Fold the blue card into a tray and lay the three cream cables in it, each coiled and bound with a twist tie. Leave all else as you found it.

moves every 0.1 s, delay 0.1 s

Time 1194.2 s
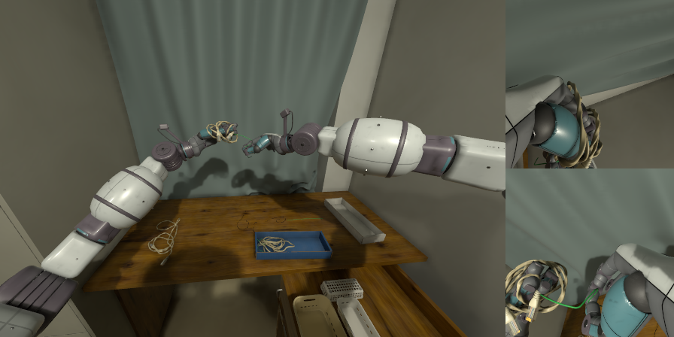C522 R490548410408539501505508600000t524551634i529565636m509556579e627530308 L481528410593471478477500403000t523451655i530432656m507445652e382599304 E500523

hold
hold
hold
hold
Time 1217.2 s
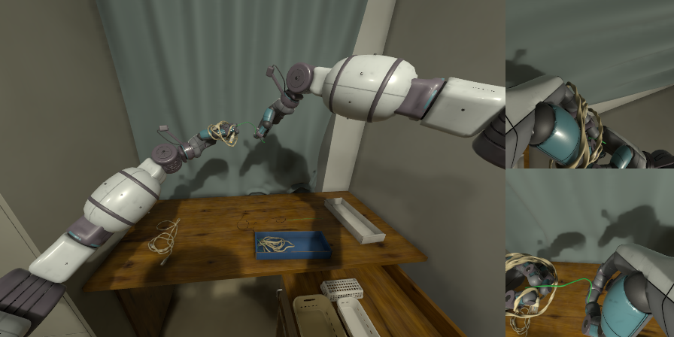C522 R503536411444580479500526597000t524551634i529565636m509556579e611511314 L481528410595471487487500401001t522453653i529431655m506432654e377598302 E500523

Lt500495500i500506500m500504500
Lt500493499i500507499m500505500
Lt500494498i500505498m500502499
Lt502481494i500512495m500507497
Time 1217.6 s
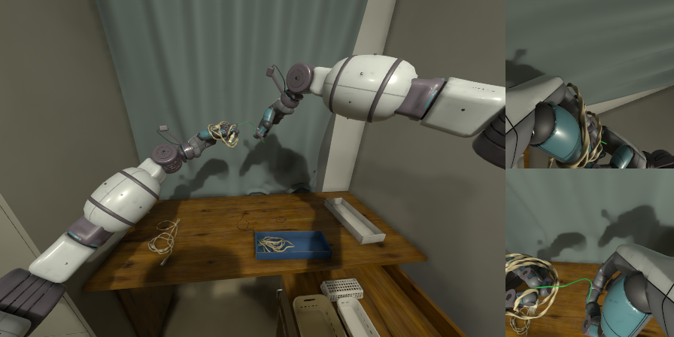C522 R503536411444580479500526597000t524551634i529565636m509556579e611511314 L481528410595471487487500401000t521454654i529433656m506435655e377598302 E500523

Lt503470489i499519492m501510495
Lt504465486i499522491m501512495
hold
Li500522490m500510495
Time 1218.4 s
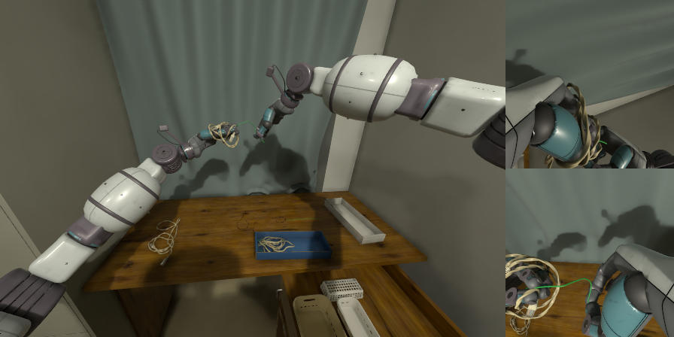C522 R503536411444580479500526597000t524551634i529565636m509556579e611511314 L481528410595471487487500401000t521452654i529435655m505438655e377598302 E500523

R501500500501500499500 L500501500
R503502500503500494500 L500505500500499500500
R505503499504500489500 L500510500500498500500
R504504497505499486500 L500512500
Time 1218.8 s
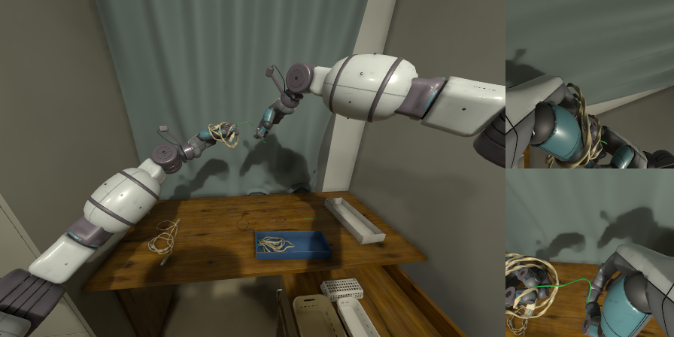C522 R504536411447582480501524597000t524551634i529565636m509556579e610510313 L481529410595471488488500401000t522452654i531436655m505438655e377599302 E500523

R504504497506499485500e492481496 L499513500500499500500
R505504498506500485500e492481496 L500513500500498500500
R505504498506500485500e491482496 L500511499
R505508498506499485500e491486499 L501515500
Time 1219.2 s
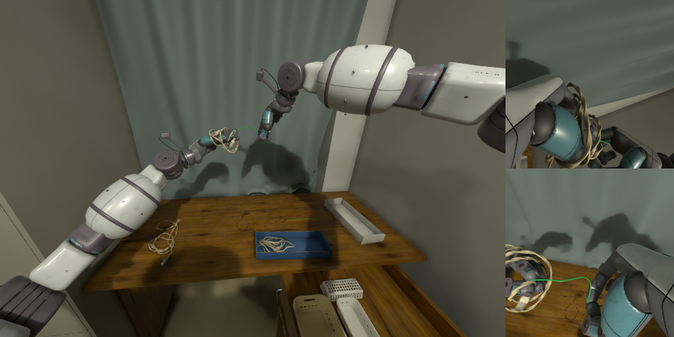C522 R507538411464593487505516599000t524551634i529565636m509556579e608503312 L481534411595470490490501400000t522452654i531436655m505438655e377602300 E500523

R504501499506499486500e491482495 L499509501500499500500
R504503499505499486500e489485498 L500512500500498500500
R504506499504499485500e488489500 L500515500
R504503499504499485500e487488500 L500514500500498500500
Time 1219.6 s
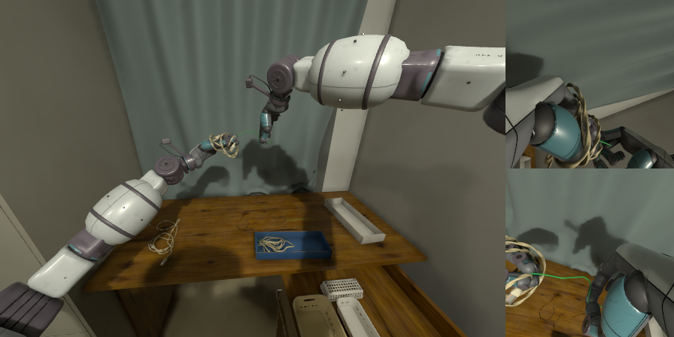C522 R510541410484599494506507600000t524551634i529565636m509556579e604497311 L481539411595471492492500400000t522452654i531436655m505438655e377605298 E500523

R503501500503499485500e484486500 L500512500500498500500
R502502500502498486500 L500514500500498500500
R502502501502498486500 L500515500500498500500
R502500502501498486500 L500515500
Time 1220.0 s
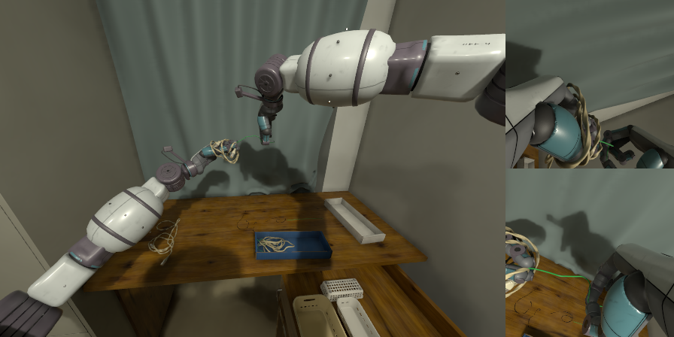C522 R512542410505600498505501600000t523551634i529565636m509556579e598492311 L481545411595471495495500400000t522452654i531436655m505438654e378608296 E500523

R502499502500498485500 L500515500500498500500
R501500502500498485500e477488502 L500516500
R501500502500499485500 L500515500500498500500
R501499502500499486500 L500515500500498500500e499506495
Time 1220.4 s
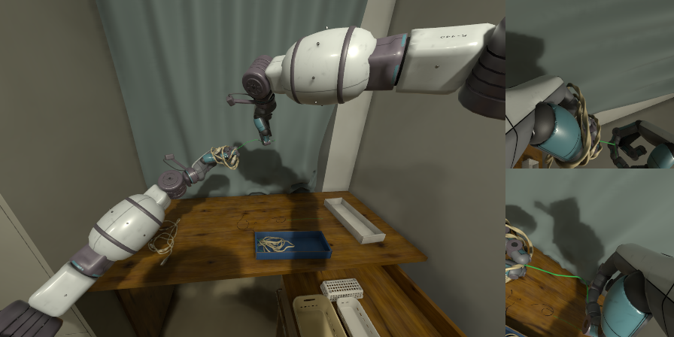C522 R514542411523597499503500600000t523551634i529565636m509556579e590488312 L481551411596471497497500400000t522452654i531436655m505438654e378612293 E500523

R500501502500498487500 L500515500e498506495
R501500502500499492500 L500509500500499500500e499504497
Le500501499
hold
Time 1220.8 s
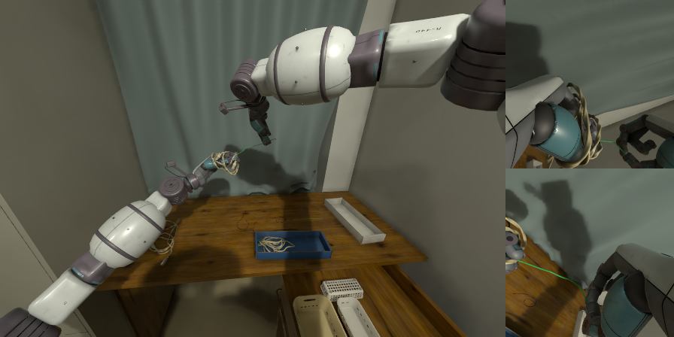C522 R515541412542591500500500600000t523551634i529565636m509556579e582486313 L481557411595470499499500400000t522452654i531436655m505439654e379615291 E500523

hold
hold
hold
R499501500
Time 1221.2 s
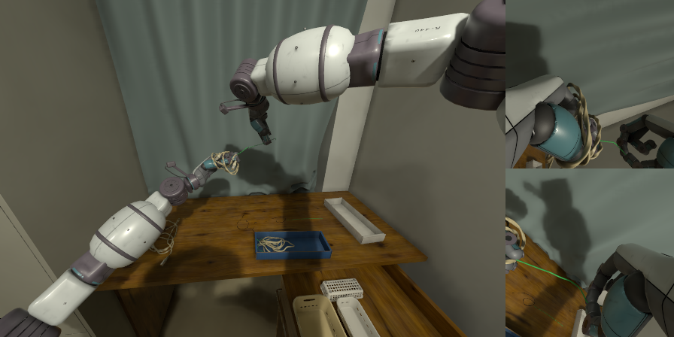C522 R515541412542591500501500600000t523551634i529565636m509556579e582486313 L481557411596470500500500400000t522452654i531436655m505439654e378615291 E500523

R499501500
L500500500
hold
hold
R500499500500500499500
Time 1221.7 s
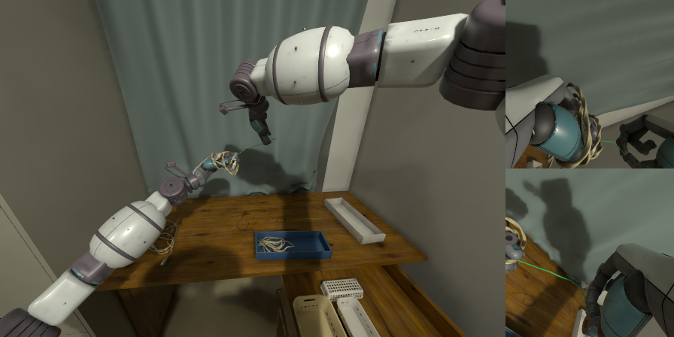C522 R515541412542591500501500600000t523551634i529565636m509556579e582486313 L481557411596470500500500400000t522452654i531436655m505439654e378615291 E500523

R498495500500500495500
R496491500500499492500
R495489500500499491500
R496489500500500491500
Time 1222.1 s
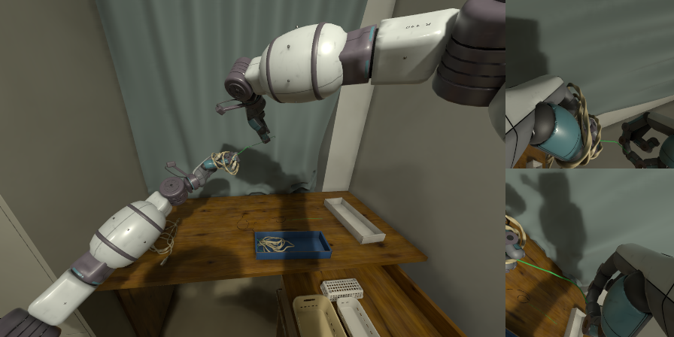C522 R514539412549587500500500600000t523551634i529565636m509556579e579484313 L481557411596470500500500400000t522452654i531436655m505439654e378615291 E500523

R497491500500500492500e482491498
R498493500500500494500
R498494500500500495500
R498494500500500495500
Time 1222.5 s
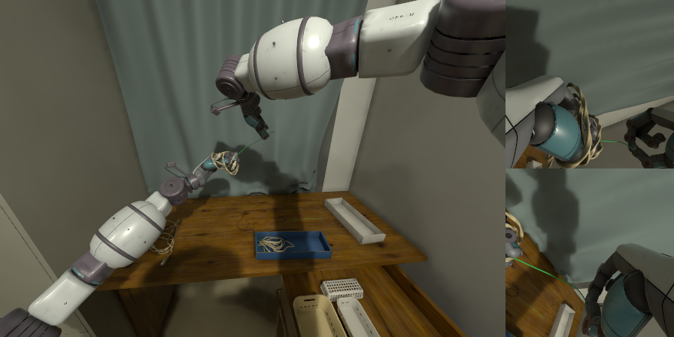C522 R514535412557582500500500600000t523551634i529565636m509556579e572481313 L481557411596470499500500400000t522452654i531436655m505439654e379615291 E500523

R498494500500500495500
R497494500500500495500
hold
hold
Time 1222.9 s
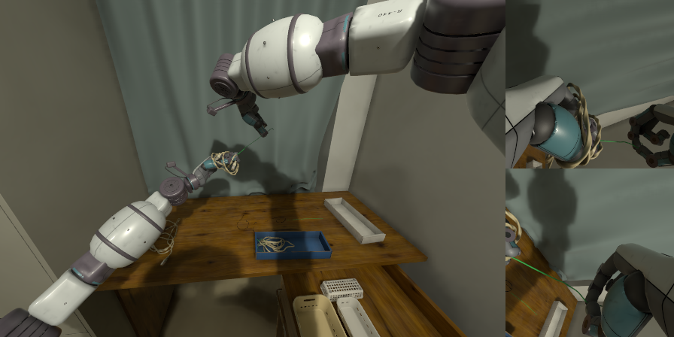C522 R513533412563578500500500600000t523551634i529565636m509556579e568480313 L481557411596470500500500400000t522452654i531436655m505439654e379615291 E500523

hold
hold
hold
hold
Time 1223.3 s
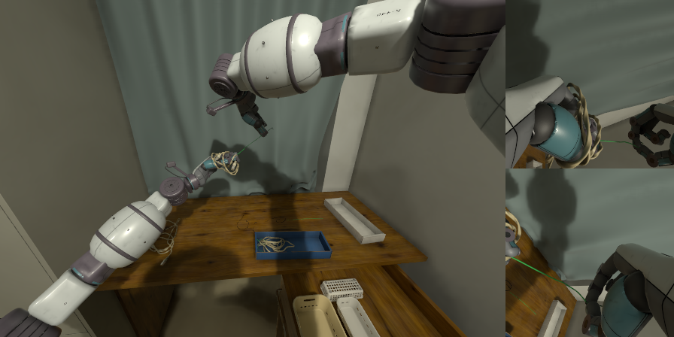C522 R513532412563578500500500600000t523551634i529565636m509556579e567480313 L481557411596470500500500400000t522452654i531436655m505439654e378615291 E500523

R500500500
hold
R501500500
hold
hold
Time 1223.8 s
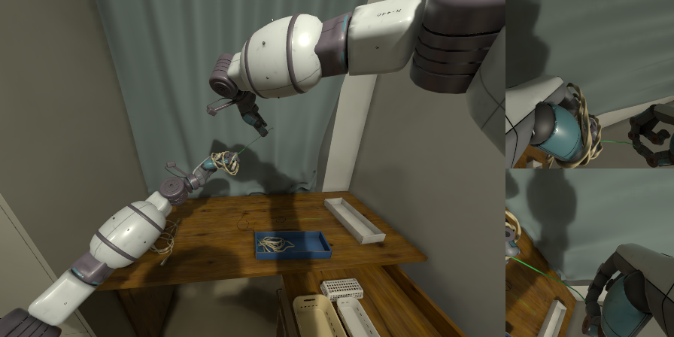C522 R513533412563578500500500600000t523551634i529565636m509556579e567480313 L481557411596470500500500400000t522452654i531436655m505439654e379615291 E500523

hold
Lt502476490i498514494m501503497
Lt500495496i499499498m501492499
Lt499508499i499488499m501485500
Lt500510499i500486499m500484501
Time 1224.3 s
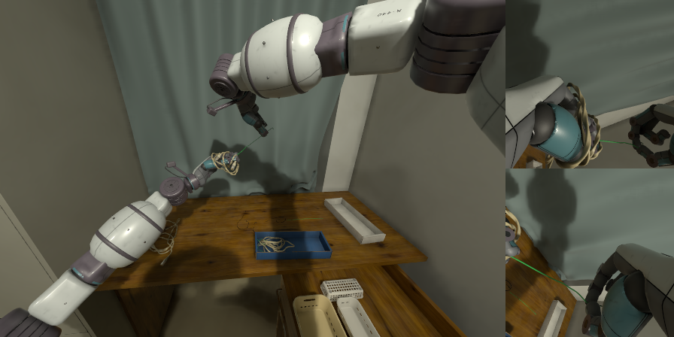C522 R513533412563578500500500600000t523551634i529565636m509556579e567480313 L481557411596470500500500400000t522452654i530435655m506438653e379615291 E500523

Lt500513500i500486500m500486502
Lt501513501i500489501m500490501
Lt500515501i500491501m500490501
Lt500516502i500492501
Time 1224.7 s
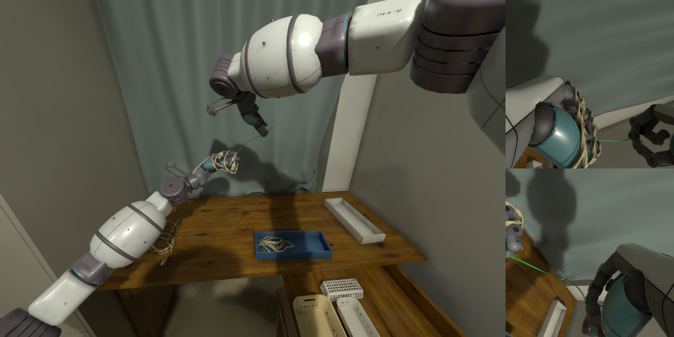C522 R513533412563578500500500600000t523551634i529565636m509556579e567480313 L481557411596470500500500400008t521453651i530424653m506425653e379615291 E500523

Lt500517502i500493501m500491502
Lt500511503i500493501m500493502
Lt501501501i500500501m500498501
Lt501493498i500505499m500502499
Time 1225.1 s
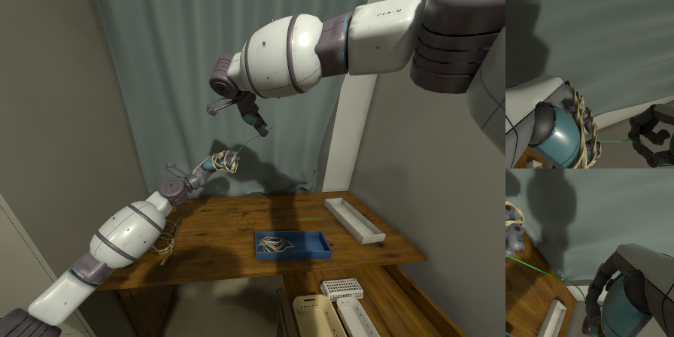C522 R513532412563578500500500600000t523551634i529565636m509556579e567480313 L481557411596470500500500400012t521455651i530422654m506424654e379615291 E500523

Lt502489497i500509498m500504499
Lt501495499i500505499
Lt500501501i500501500m500500501
Lt499503501i500499500
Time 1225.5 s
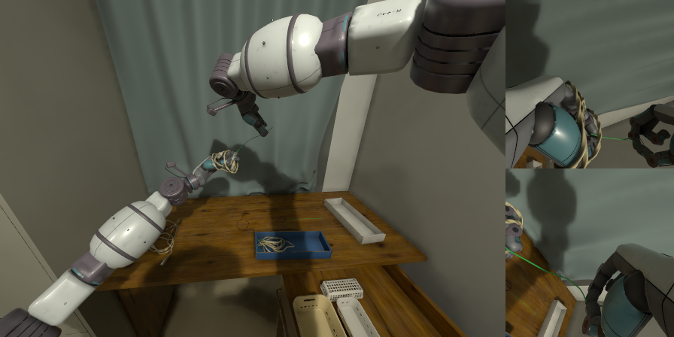C522 R513533412563578500500500600000t523551634i529565636m509556579e567480313 L481557411596470500500500400001t523448650i530426653m506427653e379615291 E500523

Lt499504501i500499500
Lt499505502
Li500498501
Lt500504502
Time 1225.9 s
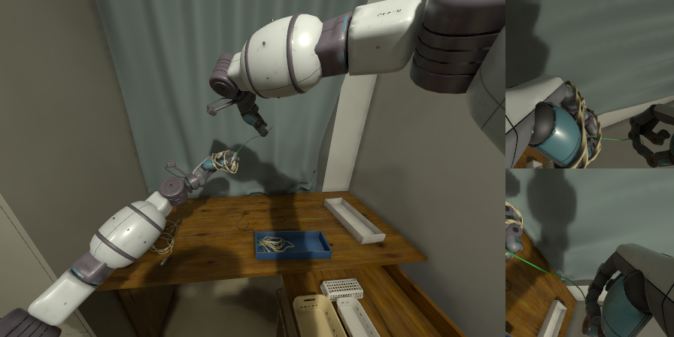C522 R513533412563578500500500600000t523551634i529565636m509556579e567480313 L481557411596470500500500400003t522450651i530426653m506427653e379615291 E500523

Lt500503501
hold
hold
R500502499501500502500
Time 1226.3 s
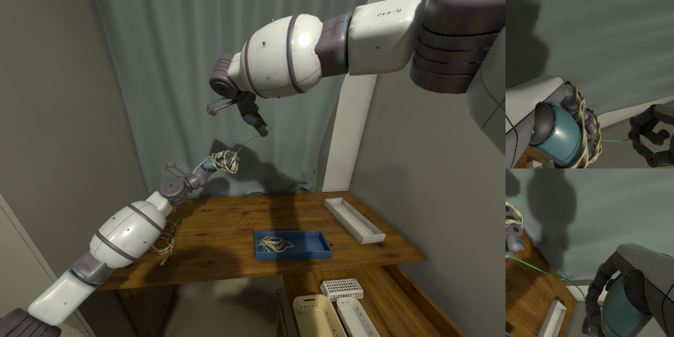C522 R513533412563578500500500600000t523551634i529565636m509556579e567480313 L481557411596470500500500400006t522453653i530424654m506427653e379615291 E500523

R500506498501501504500
R500509498502502506500
R500510498502502507500
R500510498501501507500
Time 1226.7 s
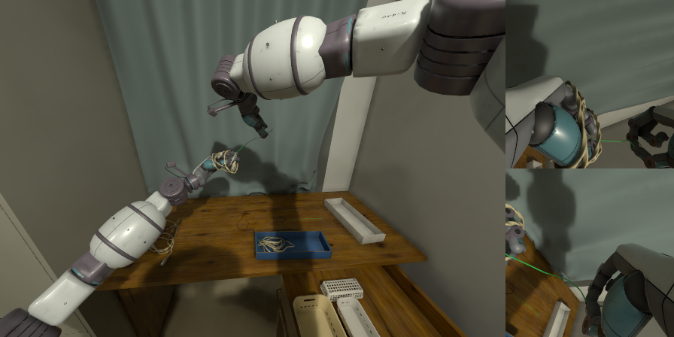C522 R513535411559581500502499600000t523551634i529565636m509556579e570481313 L481557411596470500500500400007t522453653i530425654m506427653e379615291 E500523

R500510498501501507500
R499510499501501506500
R496509500501501504500e502502501
R493508500500500502500e496501502
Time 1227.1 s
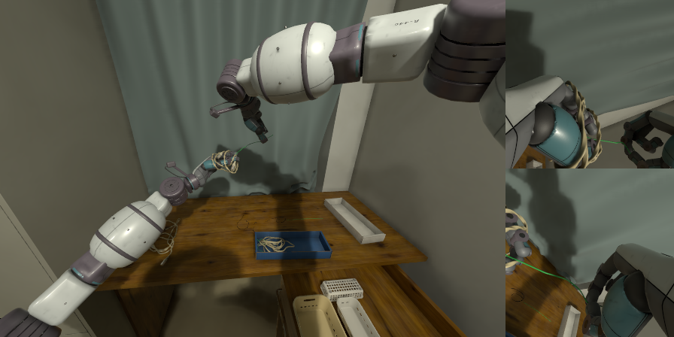C522 R512539411551586501504497600000t523551634i529565636m509556579e575483314 L481557411596470500500500400007t522453653i530425654m506427653e378615291 E500523

R491508500
R490507501
R489507501500500498500
R488506499500500497500
